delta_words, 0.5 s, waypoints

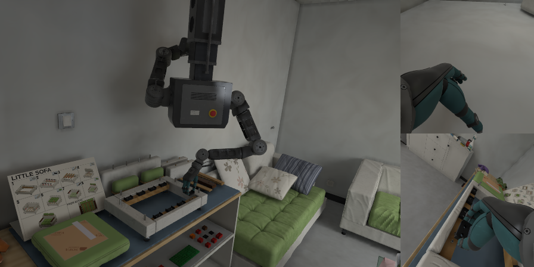R 4 708 1389, 0 100 -1, -62 0 -78, 40, tips 16 19 124, 23 74 125, 6 74 125, -10 43 56. L -21 -47 2061, -69 54 48, -40 27 -87, 96, tips 15 12 123, 21 -106 124, 4 -106 125, -13 -107 122. Base. Camera 864, 2 25 97, 100 -9 0

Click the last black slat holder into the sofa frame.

R right 8 down 28 away 3 cw 1 close 15t502528492i499487497m500487496r500500500 L right 0 B500501500
